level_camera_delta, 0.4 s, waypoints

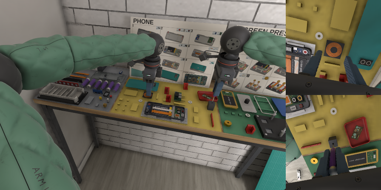R 307 394 538, 1 100 0, 22 0 98, 13. L 44 446 614, 0 100 0, 21 0 98, 51. Camera 488, 2 62 79, 100 -3 0

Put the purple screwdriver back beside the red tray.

R500503499500500500487 L500500500
